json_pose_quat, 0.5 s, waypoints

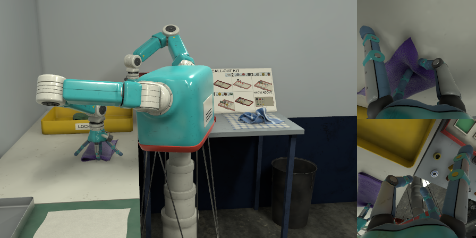R 319 -275 159, -1 0 -100, -100 -5 1, 26, tips 0 -20 123, 92 0 112, 0 19 124, -96 0 108. L 319 139 14, 2 -6 -100, -30 95 -7, 20, tips 0 14 123, 92 0 112, 0 -20 122, -97 0 108. Base. Camera -384 1455 573, 25 -93 -26, -97 -26 0
{"right": {"position": [0.319, -0.275, 0.159], "rotation": [0.003, 0.723, -0.690, -0.005], "gripper": 0.026, "thumb": [0.000, -0.020, 0.123], "index": [0.092, 0.000, 0.112], "middle": [0.000, 0.019, 0.124], "ring": [-0.096, 0.000, 0.108]}, "left": {"position": [0.319, 0.139, 0.014], "rotation": [0.004, -0.151, 0.988, -0.033], "gripper": 0.020, "thumb": [0.000, 0.014, 0.123], "index": [0.092, 0.000, 0.112], "middle": [0.000, -0.020, 0.122], "ring": [-0.097, 0.000, 0.108]}, "base": [0.000, 0.000, 0.000]}

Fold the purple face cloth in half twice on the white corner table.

{"right": {"index": [0.096, 0.000, 0.108], "middle": [0.000, 0.020, 0.124], "ring": [-0.096, 0.000, 0.109]}, "left": {"position": [0.318, 0.141, 0.010], "rotation": [0.002, -0.151, 0.988, -0.029], "gripper": 0.016, "thumb": [0.000, 0.005, 0.123], "index": [0.096, 0.000, 0.109], "middle": [0.000, -0.023, 0.123]}}
